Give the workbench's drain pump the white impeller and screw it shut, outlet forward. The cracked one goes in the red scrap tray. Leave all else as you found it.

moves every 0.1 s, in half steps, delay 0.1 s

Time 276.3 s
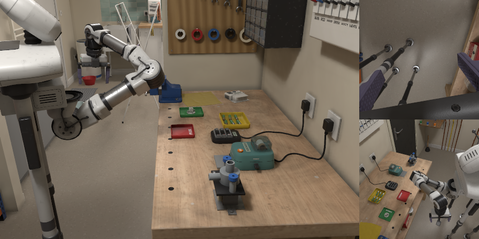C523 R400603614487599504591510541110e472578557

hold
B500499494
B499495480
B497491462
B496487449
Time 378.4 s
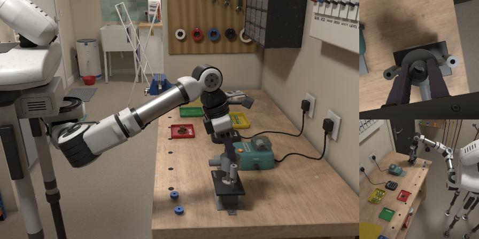C523 R535611454531595501504500400024e437593436

R502510501
R502510501
R500510500
hold
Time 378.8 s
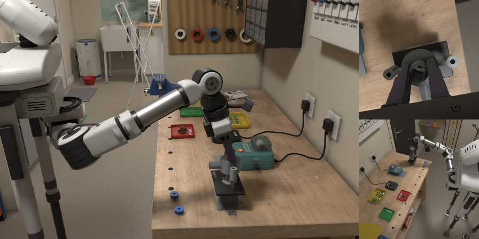C523 R535613454531595501504500400024e437594436

R500502500
hold
hold
R500514500e502516497
R500528500
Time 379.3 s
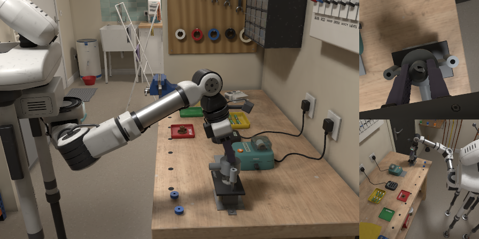C523 R535614454531595501504500400024e437594436

R500536500
R498532499
R498526499
R500520500500500500520
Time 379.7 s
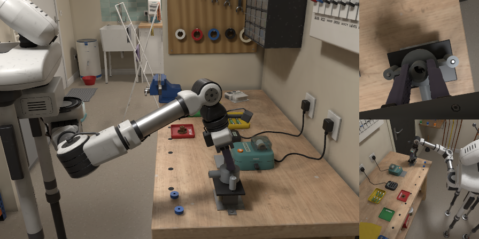C523 R535621454531595501504500400024e436599434

R500512500
hold
hold
hold
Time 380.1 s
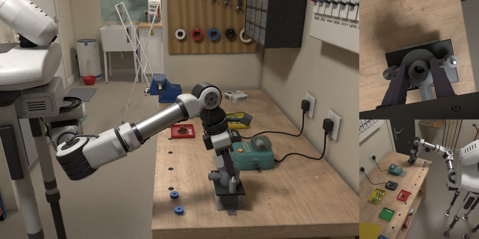C523 R535623454531595501504500400040e436600434

hold
hold
hold
R493478500
R487458499
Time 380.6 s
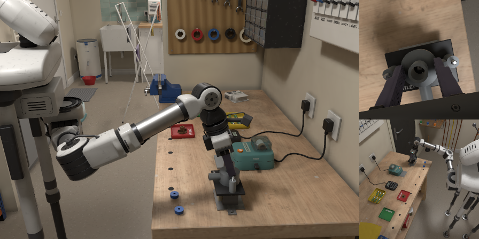C523 R535623454531595501504500400044e436600434

R480444498499496502500
R476444497496490502497
R466448494493480503500
R458458489490470505500
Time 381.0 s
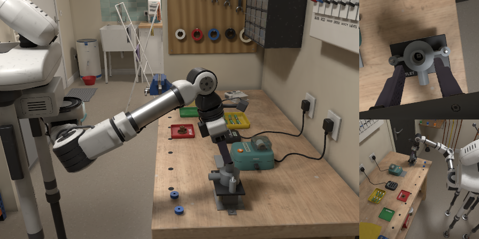C523 R531612454530595501509498400044e434595434

R449480483488454509500e469480493
R445504479484442511500e458482489
R446526477483434513500e462498486
R451538477483428513500e461494488
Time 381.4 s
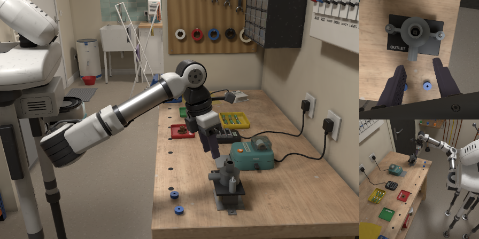C523 R520609450523597501544490411041e428591433

R458546477485426514500e465502488
R460546478487426513500e471508490
R460550481489424514500e470504491
R461552479489424514500e475506492
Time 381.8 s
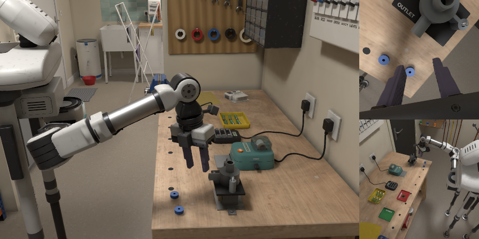C523 R511618446513599501584489447041e420591431

R463550480492426514500e476504493
R465552481494432513500e474504493
R466552482497442510500e475512492
R468552483498452508500
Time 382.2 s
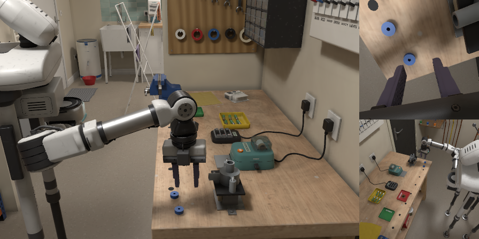C523 R503629442504600500600496496041e415592429

R475548487499468506500
R483540490500480504500
R491524495
hold
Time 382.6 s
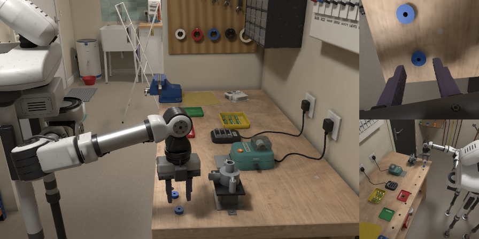C523 R498639439500600500598500518041e410597427

hold
hold
R502514501499492502500
R502528501499484502500
R502534501500478500500
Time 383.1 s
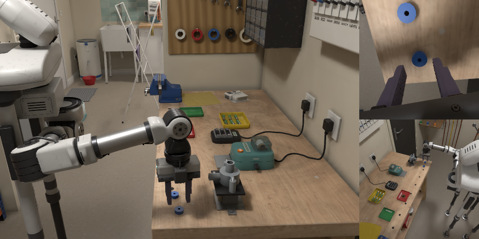C523 R498640439499600500598501520041e410598427

R500530500500478500500
R500522500500484500500
R500518500500490500500
hold
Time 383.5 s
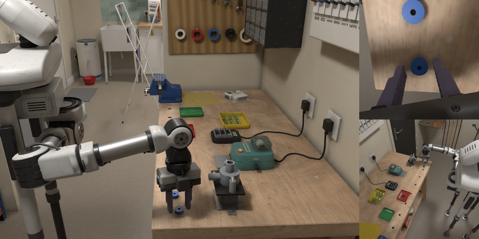C523 R498646440499600500594501534041e410602426

hold
R500500500
R500500500500500500460
hold
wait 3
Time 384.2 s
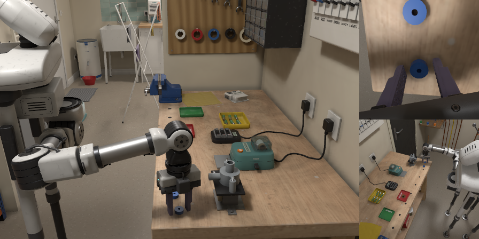C523 R498647440499600500593501536041e410603426

hold
hold
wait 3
R500480500
R502456501500496500500e502458508
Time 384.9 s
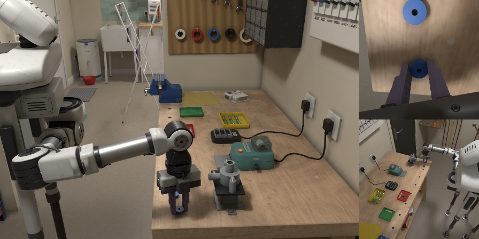C523 R498647440499600500593501536025e410603426

R508430502500486500500e505436515
R518414501500476500500e519440519
R533408503500466500500
R548412506500460500500
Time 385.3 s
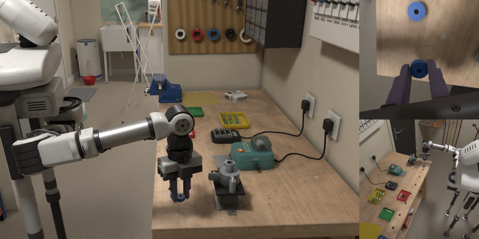C523 R500634440499600500590501544025e412592429

R564422506500456500500
R576434506500454500500
R586448508500452500500
R591460508498452499500
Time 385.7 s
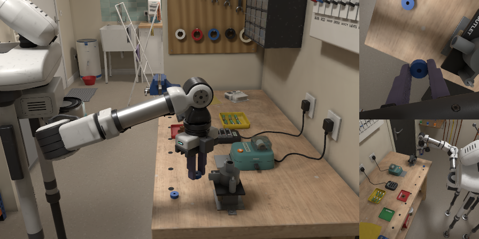C523 R512617440499600501572500570025e427586435

R589470507498458499500
R579480505499464497500
R558496505499474497500
R537510501498484499500
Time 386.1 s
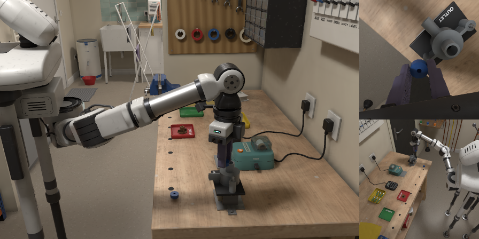C523 R530610442499600501547500588025e447584446

R517510499500492500500
R505504499
hold
hold
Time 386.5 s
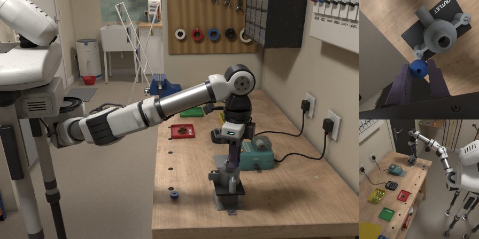C523 R535612442499600501540499592025e451585449

R500516500
R500530500
R498534499500498500500
R498528499
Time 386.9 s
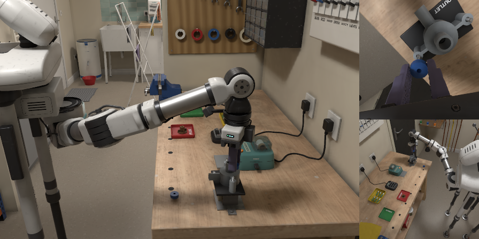C523 R535615442499600501540500592025e451586448

R500520500
R499516502
R500514500
R500512500
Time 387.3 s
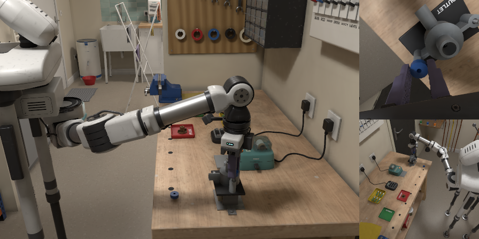C523 R535619442500600501539500592025e450588446

R500512500
R500510500500508500500
R500506500500550500500
R500506500500596500500
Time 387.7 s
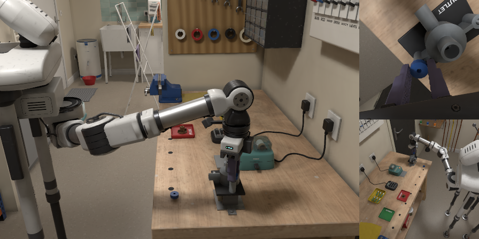C523 R535621442500600501541500591025e449589445

R500506500500620500500
R500506500502624501500
R500506500502624501500
R500506500502626501500
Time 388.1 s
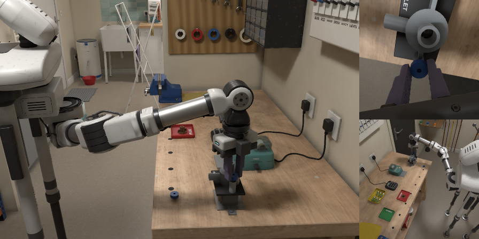C523 R535622442500600500593500537025e449588445

R500506500502626501500
R500504500500624500500
R500504500500624500500
R500504500502626501500
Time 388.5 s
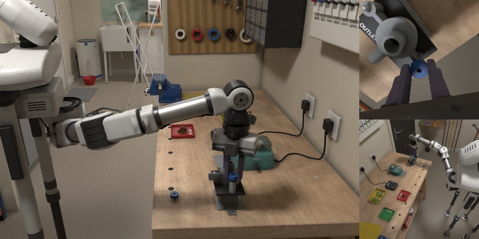C523 R535622442499600500587500451025e448586446

R500504500502626501500
R500504500500624500500
R500504500500624500500
R500504500502626501500
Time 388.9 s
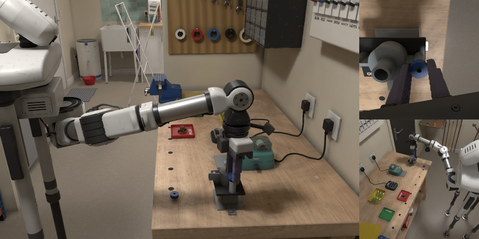C523 R535622442499600500516500401025e448584446

R500504500502626501500
R500504500501626498500
R500504500501624498500
R500504500502624501500
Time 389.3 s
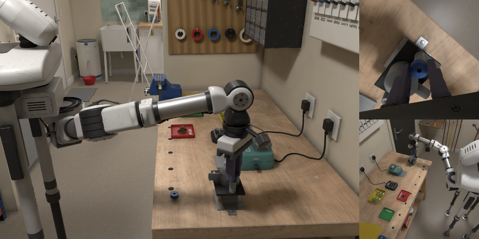C523 R535622442500600500432500426025e447581447

R500504500502626501500
R500504500503626499500e497494501
R500504500503624499500
R500504500502624501500e497498501
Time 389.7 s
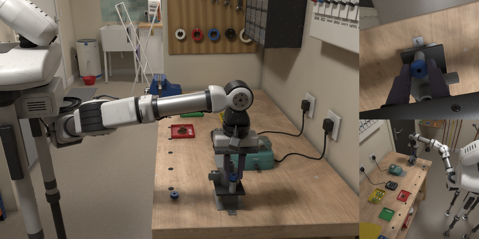C523 R535622442499600500400499507025e447578449

R500504500500626500500e500506496
R500504500500618500500
R500504500500576500500
hold
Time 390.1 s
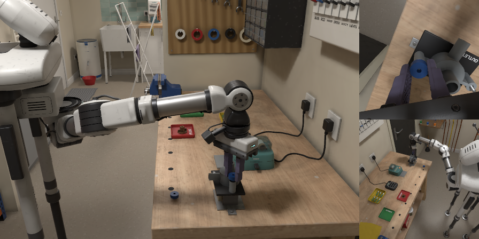C523 R535622442500600500441499581025e446578448

hold
hold
R500504500500502500510
R500504500500500500508
R500504500500500500500
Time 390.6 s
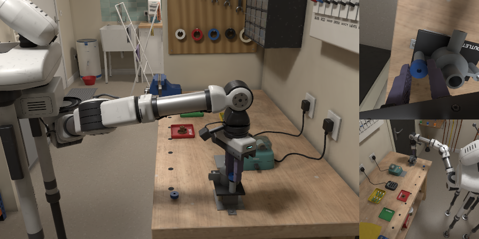C523 R535622442500600500452500588025e446578449

hold
hold
hold
R499498502500474500500
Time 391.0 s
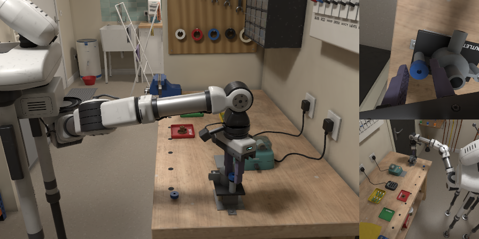C523 R535622442499600500452500588033e446578449

R500498500500426500500
R500500500500390500500
R500500500500378500500
R500500500500376500500
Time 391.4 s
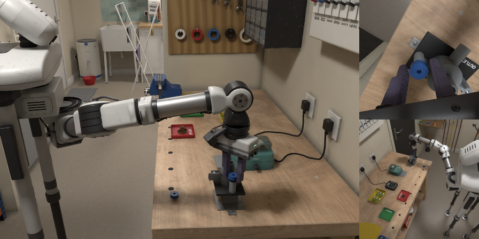C523 R535622442500600501419499558033e447580448

R500500500500376500500
R500500500498376499500
R500500500498376499500
R500500500500376500500
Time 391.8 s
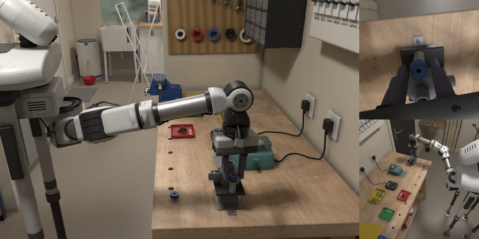C523 R535622442499600501404500472033e447583447

R500500500500378500500
R500502500500378500500
R500500500498376499500
R500500500498376499500
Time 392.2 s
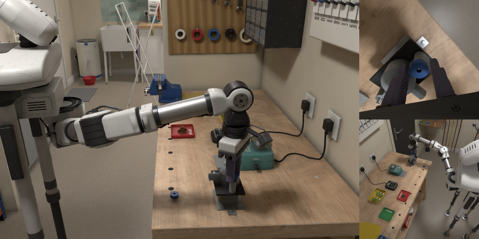C523 R535622442499600501461500408033e448585446

R500500500500376500500
R500502500500376500500
R500500500500376500500
R501500498500376500500
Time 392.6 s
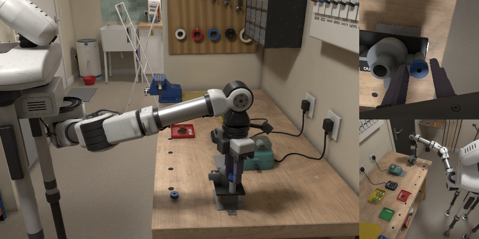C523 R535622442500600501548501412033e448588445

R502500501500376500500
R500500500500378500500
R498500499498378499500
R500500500498376499500
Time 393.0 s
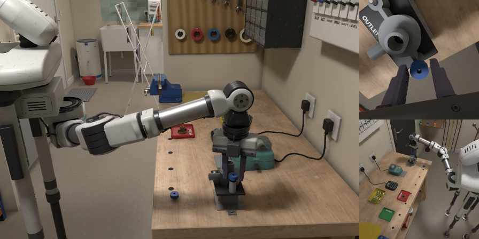C523 R535622442499600501599501483033e449589445

R500500500500376500500
R500500500500376500500
R500500500500376500500
R500500500500404500486
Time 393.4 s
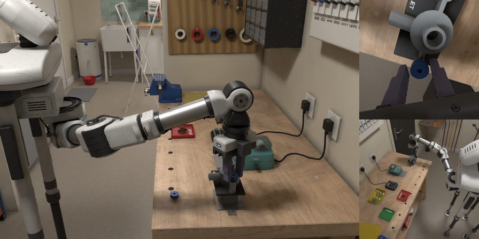C523 R535622442500600501575500566033e449591444

R500500500500452500500
hold
hold
hold
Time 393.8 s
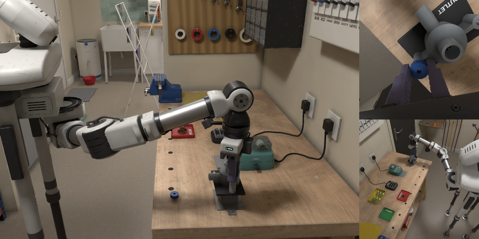C523 R535622442500600501539499592024e450592444

hold
R500500500499526502490
R500500500499574502500
R498500499500610500500
R498500499500622500500
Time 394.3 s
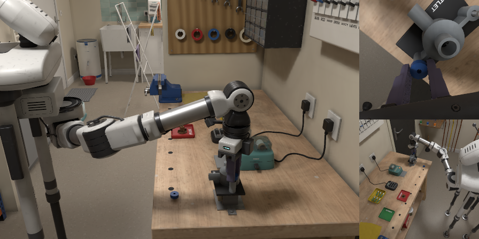C523 R535622442499600501560500580024e450591445

R498500499500624500500
R498500499500624500500
R498500499502624501500
R498500499502624501500
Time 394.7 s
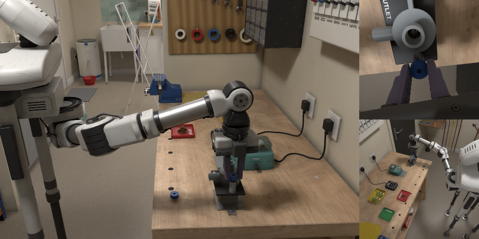C523 R535622442500600500600500504024e449590445

R498500499502622501500
R498500499499622502500
R498500499499624502500
R498500499502624501500
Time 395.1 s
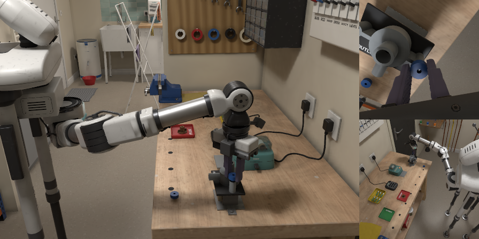C523 R535622442500600500566500425024e448588445

R498500499502624501500
R498500499502624501500
R498500499501624503500
R498500499502624501500
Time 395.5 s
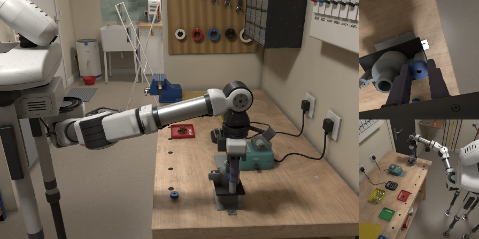C523 R535622442500600500482500402024e448586445

R498500499502624501500
R500500500502624501500
R500500500502624501500
R500500500500624500500
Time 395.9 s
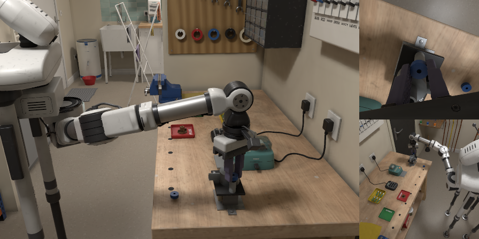C523 R535622442500600500412500453024e447583446

R500500500500624500500
R500500500500624500500e498492503
R500500500500624500500
R500500500500622500500
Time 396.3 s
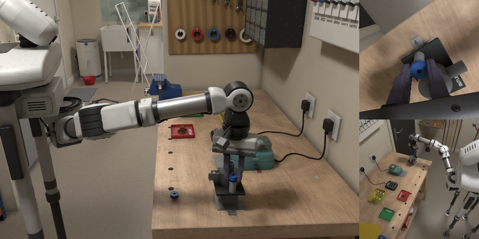C523 R535622442500600500408499540024e447580447

R500500500502596501510
R500500500500550500509
R500500500500514500500
hold
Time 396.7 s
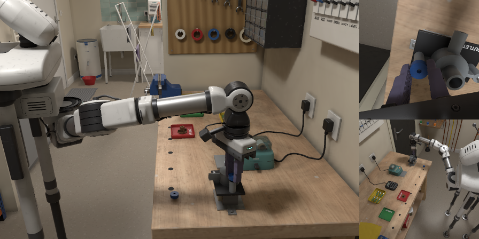C523 R535622442500600500452500588025e446578448

hold
hold
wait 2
R500500500500450500500
R500500500500400500500
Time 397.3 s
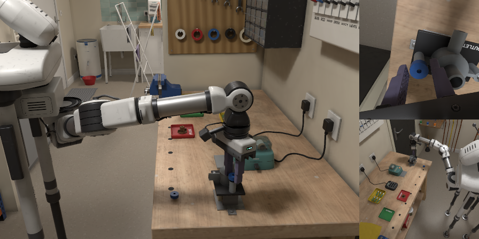C523 R535622442499600500452499588033e446578448

R500500500500378500500
R500500500500378500500
R500500500500376500500
R500500500498376499500
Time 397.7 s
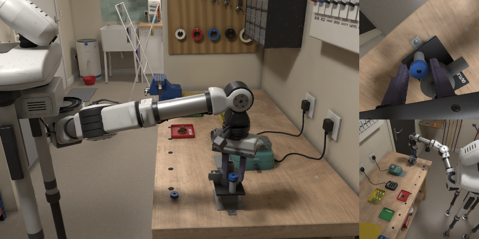C523 R535622442499600501404499528033e447581447

R500500500498376499500
R498500499500378500500
R500498500500378500500
R500500500500376500500
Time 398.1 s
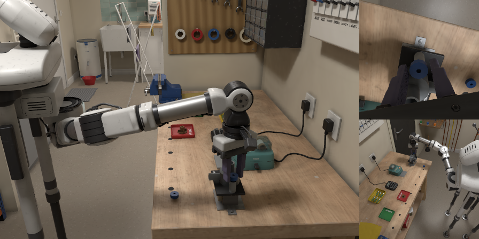C523 R535622442499600500418500442033e447584446

R500500500500376500500
R500500500500376500500
R500500500500376500500
R500500500498376499500
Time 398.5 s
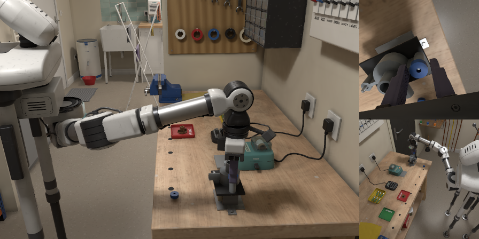C523 R535622442499600501494501400033e448586446

R500500500500376500500
R500500500500376500500
R502500501500378500500
R500500500500378500500
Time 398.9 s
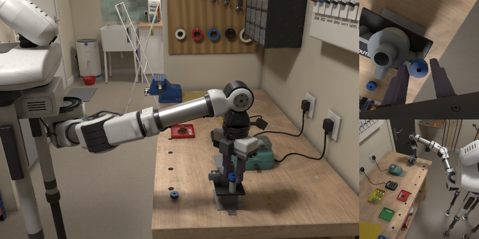C523 R535622442499600500575501433033e449588445

R498500499500376500500
R500500500500376500500
R500500500500376500500
R500500500500376500500
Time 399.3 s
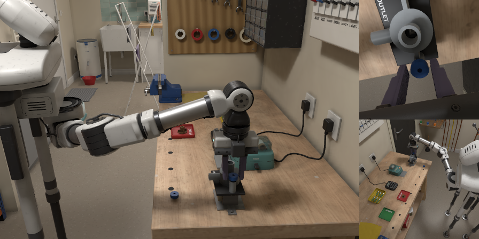C523 R535622442499600500599501516033e449590445

R501500498500376500500
R500500500500386500486
R500500500500426500500
hold
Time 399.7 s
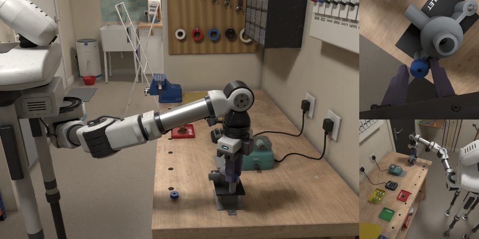C523 R535622442499600501551500586033e450591445

hold
hold
hold
R498500499500508500500
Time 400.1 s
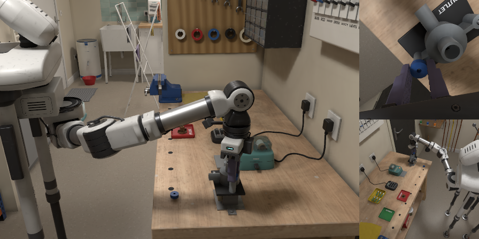C523 R535622442499600501539500592024e450591445

R498500499500550500492
R498500499500596500500
R498500499500620500500
R498500499500624500500
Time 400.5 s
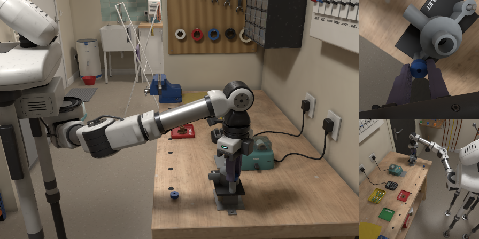C523 R535622442499600501568500574023e450591445

R498500499500624500504
R498500499500626500500
R498500499500626500500
R500500500500624500500
